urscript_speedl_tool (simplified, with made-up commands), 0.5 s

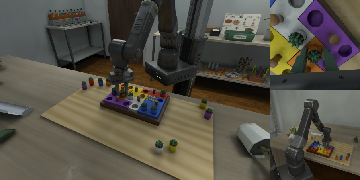R -63 393 573, 1 100 -1, -90 0 -43, 32. Base. Camera 454, 0 54 84, 100 0 0

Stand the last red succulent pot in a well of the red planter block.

speedl(in_tool([0.001, 0.000, -0.053, 0.00, 0.00, 0.00]), a=5)
rq_move(163)
set_base([0.000, 0.000, 0.000])
